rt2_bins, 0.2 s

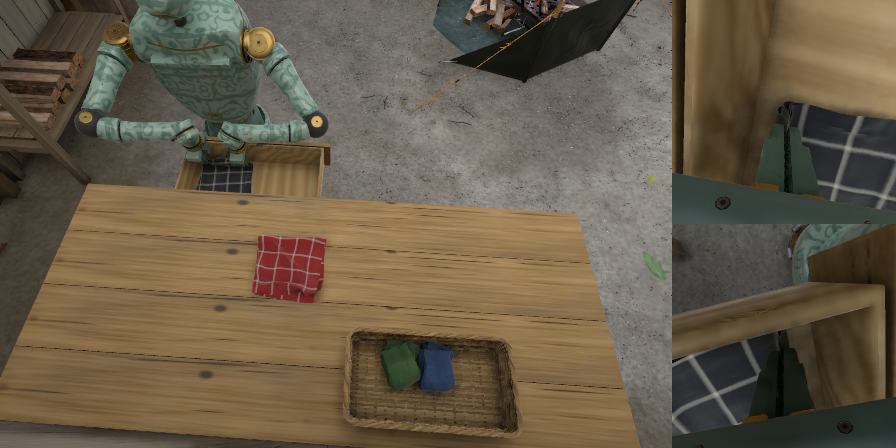R 346 -30 699, -20 0 -98, -98 -1 20, 2. L 347 129 699, -19 0 -98, 98 0 -19, 3. Base. Camera 1249 525 1900, -48 -2 -88, -6 100 1

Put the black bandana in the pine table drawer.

0 125 128 120 129 132 128 251 125 128 120 128 134 128 254 128 128 128
